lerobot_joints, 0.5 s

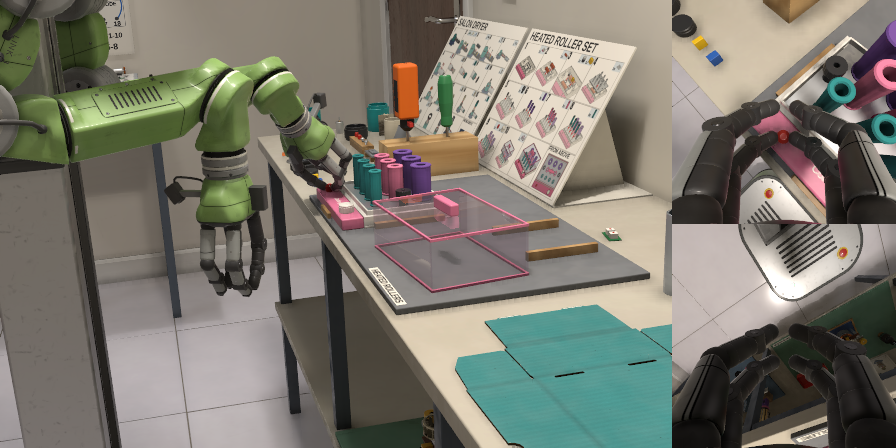R joints -22 -66 23 136 37 -113 -1, 139 -174 817, 0 0 -100, 50 87 0, 9, tips 18 -12 147, 18 12 146, -18 12 146, -18 -13 147. L joints -17 -52 41 108 116 93 -54, 361 259 837, 46 46 -76, 71 -71 0, 9, tips 18 12 147, 18 -12 147, -18 -13 147, -18 13 147. Torso joints 718. Base. Camera 51 -1343 1245, 18 94 -29, 98 -21 -6
{"right_j1.pos": -22.2, "right_j2.pos": -66.3, "right_j3.pos": 22.8, "right_j4.pos": 136.1, "right_j5.pos": 37.1, "right_j6.pos": -113.3, "right_j7.pos": -0.6, "right_grip.pos": 7, "right_thumb_x.pos": 18.3, "right_thumb_y.pos": -12.3, "right_thumb_z.pos": 146.7, "right_index_x.pos": 18.4, "right_index_y.pos": 12.4, "right_index_z.pos": 146.5, "right_middle_x.pos": -18.4, "right_middle_y.pos": 12.3, "right_middle_z.pos": 146.3, "right_ring_x.pos": -18.4, "right_ring_y.pos": -12.6, "right_ring_z.pos": 146.8, "left_j1.pos": -17.5, "left_j2.pos": -52.4, "left_j3.pos": 40.9, "left_j4.pos": 108.1, "left_j5.pos": 116.3, "left_j6.pos": 93.2, "left_j7.pos": -53.6, "left_grip.pos": 7, "left_thumb_x.pos": 17.9, "left_thumb_y.pos": 12.3, "left_thumb_z.pos": 146.9, "left_index_x.pos": 18.4, "left_index_y.pos": -12.2, "left_index_z.pos": 146.6, "left_middle_x.pos": -18.4, "left_middle_y.pos": -13.2, "left_middle_z.pos": 146.5, "left_ring_x.pos": -18.4, "left_ring_y.pos": 12.6, "left_ring_z.pos": 146.7, "t1.pos": 718.5, "forward.pos": 0.0, "left.pos": 0.0, "turn_left.pos": 0.0}

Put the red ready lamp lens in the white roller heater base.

{"right_j1.pos": -22.1, "right_j2.pos": -66.3, "right_j3.pos": 22.8, "right_j4.pos": 136.1, "right_j5.pos": 37.1, "right_j6.pos": -113.3, "right_j7.pos": -0.6, "right_grip.pos": 7, "right_thumb_x.pos": 18.3, "right_thumb_y.pos": -12.6, "right_thumb_z.pos": 146.5, "right_index_x.pos": 18.4, "right_index_y.pos": 12.7, "right_index_z.pos": 146.9, "right_middle_x.pos": -18.4, "right_middle_y.pos": 12.2, "right_middle_z.pos": 146.6, "right_ring_x.pos": -18.4, "right_ring_y.pos": -12.8, "right_ring_z.pos": 146.9, "left_j1.pos": -17.5, "left_j2.pos": -52.4, "left_j3.pos": 40.8, "left_j4.pos": 108.0, "left_j5.pos": 116.3, "left_j6.pos": 93.2, "left_j7.pos": -53.6, "left_grip.pos": 16, "left_thumb_x.pos": 17.9, "left_thumb_y.pos": 18.3, "left_thumb_z.pos": 146.9, "left_index_x.pos": 18.4, "left_index_y.pos": -18.2, "left_index_z.pos": 146.6, "left_middle_x.pos": -18.4, "left_middle_y.pos": -9.8, "left_middle_z.pos": 143.5, "left_ring_x.pos": -18.4, "left_ring_y.pos": 10.9, "left_ring_z.pos": 143.1, "t1.pos": 718.4, "forward.pos": -0.1, "left.pos": -0.1, "turn_left.pos": 0.0}
